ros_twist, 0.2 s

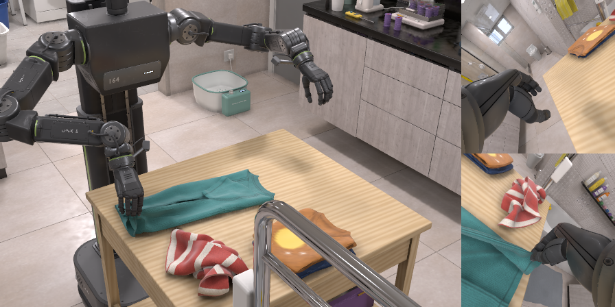R 559 -206 897, -3 0 -100, 99 -13 -3, 0, tips 12 34 106, 15 44 106, 2 40 106, -11 38 102, -23 40 92. L 500 427 1022, 26 0 -97, -97 0 -26, 40, tips 12 -13 104, 18 -66 105, 3 -66 105, -10 -66 102, -23 -68 92. Base. Camera 1723 -670 1776, -73 47 -50, 54 84 -1

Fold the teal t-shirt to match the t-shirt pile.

right_twist: {linear: {x: 0.052, y: -0.007, z: 0.001}, angular: {x: -0.01, y: -0.11, z: 0.01}}
right_gripper: {position: 0.000}
right_thumb: {thumb_x: 0.000, thumb_y: 0.000, thumb_z: 0.000}
right_index: {index_x: 0.000, index_y: 0.000, index_z: 0.000}
right_middle: {middle_x: 0.000, middle_y: 0.000, middle_z: 0.000}
right_ring: {ring_x: 0.000, ring_y: 0.000, ring_z: 0.000}
right_little: {little_x: 0.000, little_y: 0.000, little_z: 0.000}
left_twist: {linear: {x: 0.000, y: 0.000, z: 0.000}, angular: {x: 0.00, y: 0.00, z: 0.00}}
left_gripper: {position: 0.040}
left_thumb: {thumb_x: 0.000, thumb_y: 0.000, thumb_z: 0.000}
left_index: {index_x: 0.000, index_y: 0.000, index_z: 0.000}
left_middle: {middle_x: 0.000, middle_y: 0.000, middle_z: 0.000}
left_ring: {ring_x: 0.000, ring_y: 0.000, ring_z: 0.000}
left_little: {little_x: 0.000, little_y: 0.000, little_z: 0.000}
cmd_vel: {linear: {x: 0.000, y: 0.000}, angular: {z: 0.00}}
